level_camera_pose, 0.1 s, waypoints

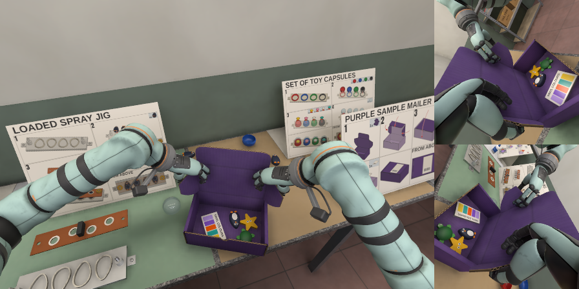R 129 447 314, 9 97 25, -91 -3 42, 34, tips 13 15 104, 17 62 105, 3 62 105. L -72 446 345, 0 97 26, -99 3 -11, 35, tips 13 -15 104, 18 -62 105, 3 -62 105. Base. Camera 1408, -1 67 74, 100 1 0
R532612328509597525409497542034t500500500i500500500m500500500 L482612336500597526401503489035t500500500i500500500m500500500 B500500500

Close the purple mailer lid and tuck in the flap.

R526611328496595531411483542031t501504500 L488611334514595528402518488020t501496500i500502500 B500501500
